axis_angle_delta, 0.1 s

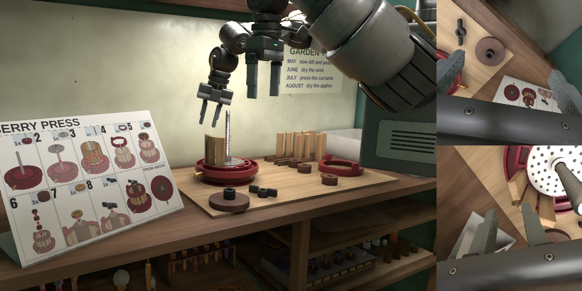R 655 -61 1015, 21 11 -97, -77 -60 -23, 32. L 363 134 1132, 0 0 -100, 0 100 0, 110. Base. Camera 14 876 1169, 53 -83 -20, -84 -54 2

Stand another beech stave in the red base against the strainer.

right position: -3.7 -1.3 -0.1; rotation: 0.48 -0.61 0.63 7.1
left position: 0.0 0.0 0.0; rotation: 0.97 -0.21 0.10 0.1
base: 0.0 0.0 0.0
